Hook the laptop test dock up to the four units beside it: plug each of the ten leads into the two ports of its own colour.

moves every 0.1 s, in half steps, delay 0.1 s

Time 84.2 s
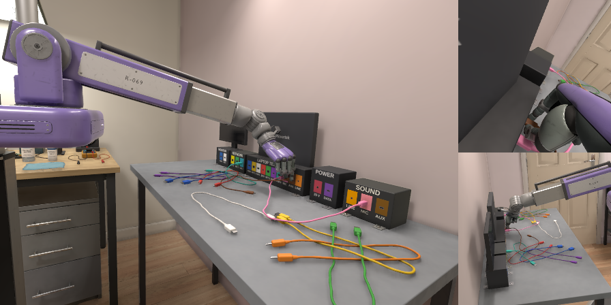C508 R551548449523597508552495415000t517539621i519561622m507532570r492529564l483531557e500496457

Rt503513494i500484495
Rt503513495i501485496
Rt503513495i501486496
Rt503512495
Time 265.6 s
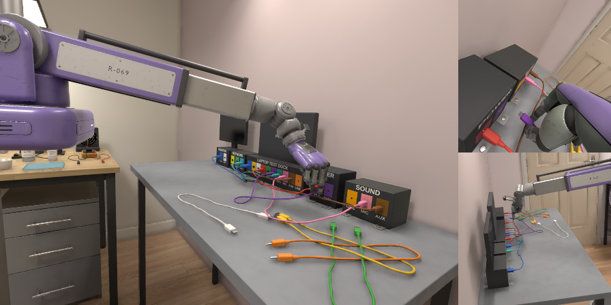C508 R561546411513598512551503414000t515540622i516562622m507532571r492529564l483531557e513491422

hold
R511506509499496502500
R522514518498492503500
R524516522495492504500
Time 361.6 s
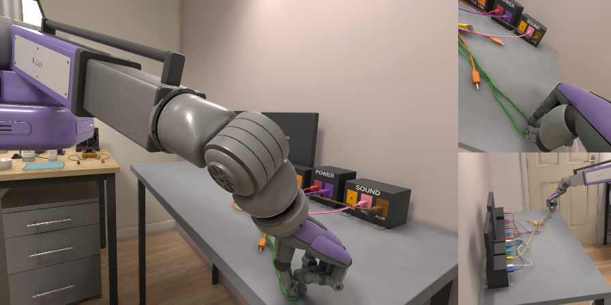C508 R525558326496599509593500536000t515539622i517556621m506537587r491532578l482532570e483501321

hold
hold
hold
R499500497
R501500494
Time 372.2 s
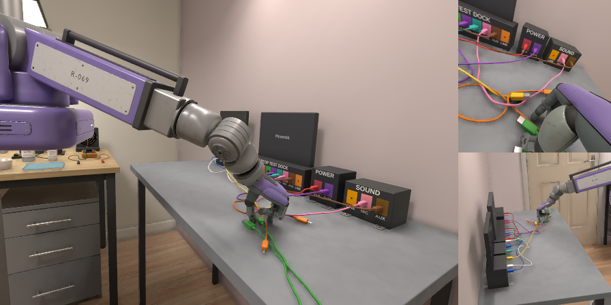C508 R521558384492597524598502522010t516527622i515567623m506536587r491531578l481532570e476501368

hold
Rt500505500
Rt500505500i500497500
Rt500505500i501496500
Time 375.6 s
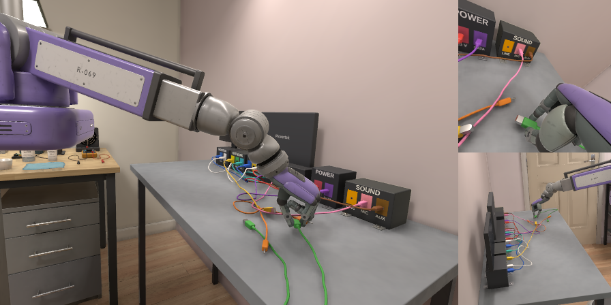C508 R538554373502598518598501481000t514537622i517561622m507532569r492529564l483531557e485498371

R503514495504496500500
R503510495
R502508497502498501500t503513495i501488496
Rt501504499i500496499
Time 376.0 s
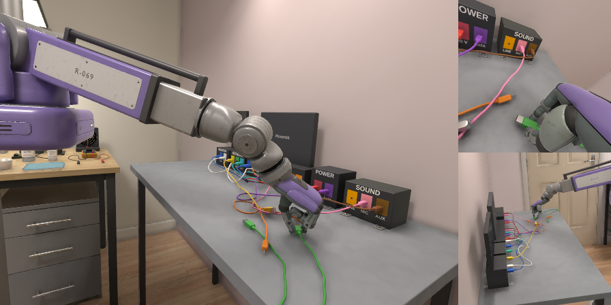C508 R538557372501598520599502484000t514537622i517561622m507532569r492529564l483531557e487500368

Rt500499500i500501500r500500501
Rr500499500
Rt500499500r500500499
Rt500499500i500501500r500500499
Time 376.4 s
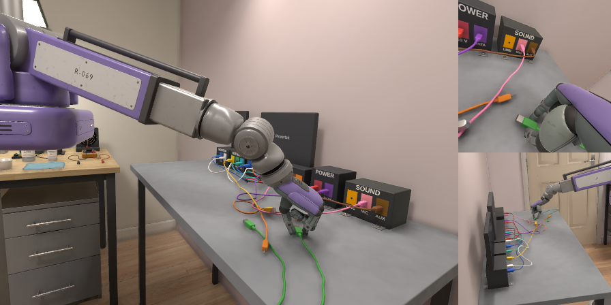C508 R539558372500598521599503484000t513535622i517563622m507532569r492529565l483530557e487501368

Rt500497500i500503501
Rt500496500i500504501
R498496499i500502500
Ri500499500
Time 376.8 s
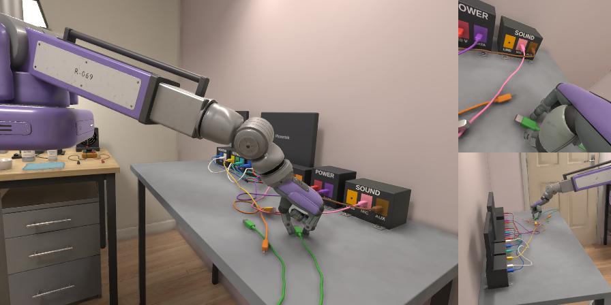C508 R539558372500598521599503484001t513533622i517565623m507532569r493529565l483530557e487501368

R498492499t501497500i499499500m500501507r500500503l499501504
R499480502r499500503l500500505
R497464505501498498500m500502512r499502509l500501510
R490454524503488499500t501499500i499501500m499503509l500501506
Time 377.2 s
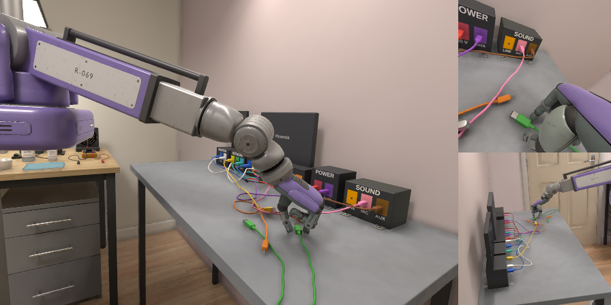C508 R538556372500598520599503484004t514530622i516565623m507533574r492529567l482531560e487499368

R480454544503478499500t501500500m499503508r500501504l500501504
R475464560503470499500m500502506r500501503l500501502
R470478566504466498500t500503500i500498500m500501504r500501504l500501505
R469492568504466498500t500503499
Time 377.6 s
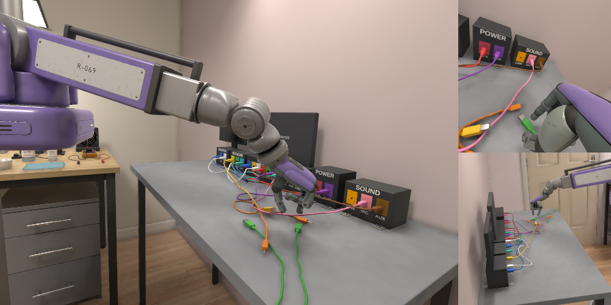C508 R535548379498598522600502497007t515529622i515566623m506536584r492530574l482532566e484492371

R470496571506466499500t501508498i501492499m500499499r499500500l500500502
R470498571504464500500t500502500i500498500m500500501r499500500l500500502
R470500571504464500500t501504499i501495499m500500499r500500499l500500501
R470500571504466500500t500499501i500502500m500501501r500500501
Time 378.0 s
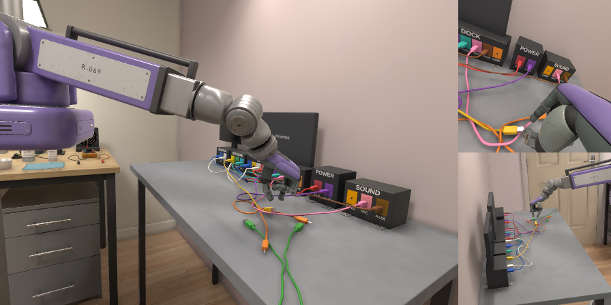C508 R529546394494597523598501521000t515535621i516561622m506536586r491531577l482532569e482492377

R471500569506466499500
R472500563504468500500
R475500555504472500500
R482500543504478500500
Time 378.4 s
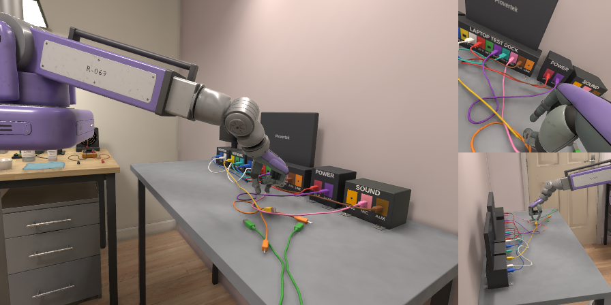C508 R523546407489597523590500543001t515534622i516562622m506537587r491531579l482532570e481492383

R488500530503484499500
R492498516502490501500
hold
hold
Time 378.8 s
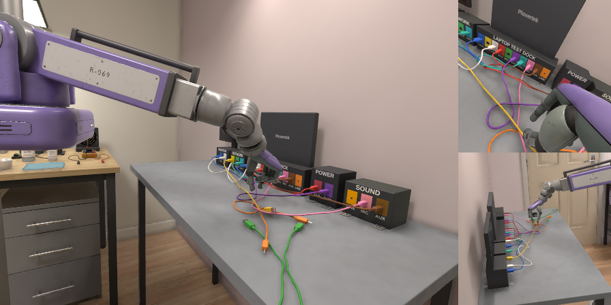C508 R520546414486596523584500554001t515533622i516562622m506537587r491531579l482532570e482493387

hold
R500500500
hold
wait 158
R496506514500504500500i499507501
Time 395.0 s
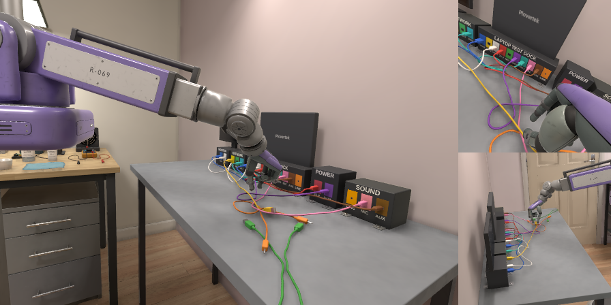C508 R520546415485596523584500554001t515533622i516562622m506537587r491531579l482532570e482493387

R494516529498510499500i499503501
R492524540498512499500
R491528544498512499500i500498500
R491530537498510499500i501496500
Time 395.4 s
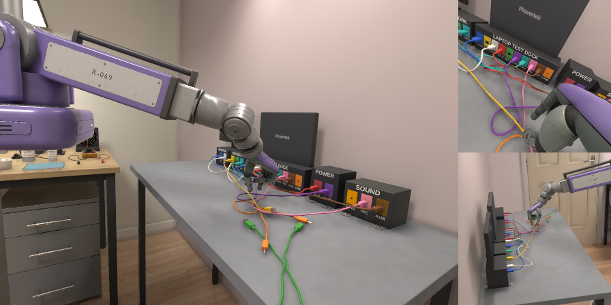C508 R519549420487596523587500550003t515533622i515566623m506537587r491531579l482532570e480495392

R493528526499508497500t500503499i500498499r500500499
R495526516t501507498i501493499m500499498r500499497l501500498
R497520508t499500500i500498500m500499500r500500499l500500501
Rt500502499i501496499r500500499l501500500
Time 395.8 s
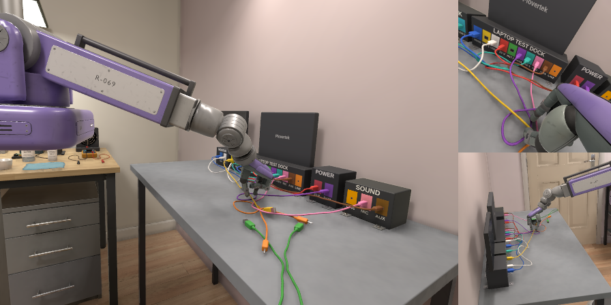C508 R518555426489597523589499545000t516536621i516563622m506536587r491531578l482532570e477500398

Rt499496501i500502500m500500501r500501501l500501502
hold
Rt500500501i499504501
Rt500504501i499504501
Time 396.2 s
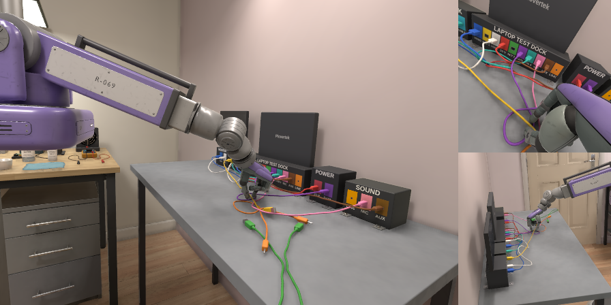C508 R518557426489597523589499545000t515535621i516561622m506536587r491532578l482532570e477501398

hold
Rt500505500i500499500
Rt500505500i501496500
Rt500505499i501495499
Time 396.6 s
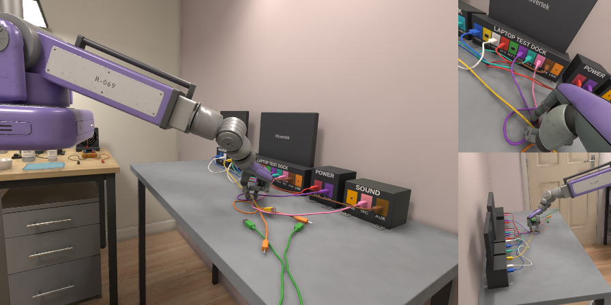C508 R518557426489597523589499545000t515538622i515565623m506536587r491532579l482533571e477501398

Rt500505499i501495499
Rt499506499i500496499
Ri499503501
hold
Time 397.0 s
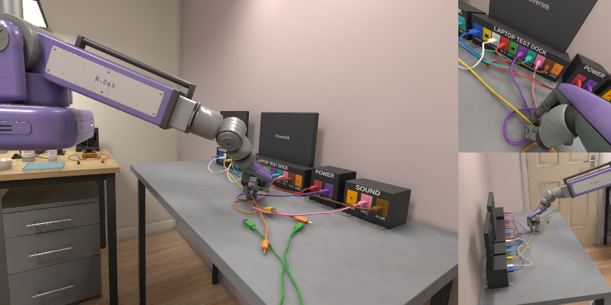C508 R518557426489597523589499545000t515540623i516559621m506537587r491532579l482533571e477501398

Rt500507499
Ri500498500
Ri501496499
Rt499507498i501495499
Rm500499499
